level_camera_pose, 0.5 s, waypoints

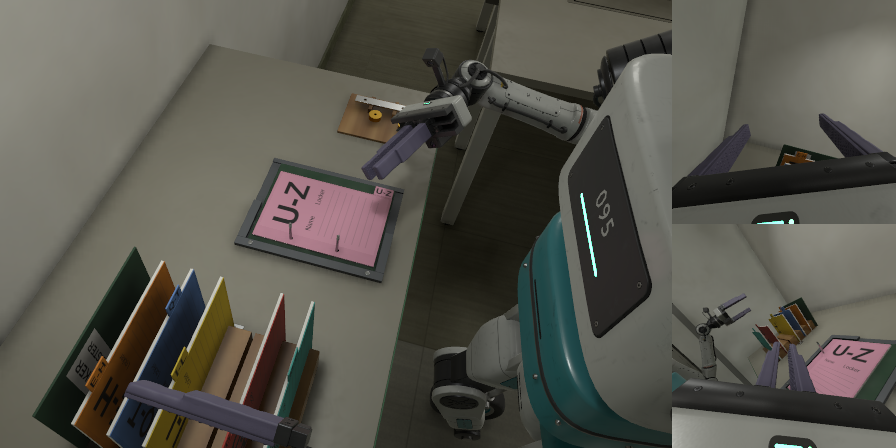R 101 597 537, -66 8 -75, -52 67 52, 16. L -136 438 67, -95 4 29, 25 -44 86, 128. Base. Camera 735, 5 81 58, 100 -6 0
R525649384434508425448567552016 L466609267405504529525456586128 B500500500

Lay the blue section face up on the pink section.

R493640366460528413418530548016 L466609267404504529525456586128
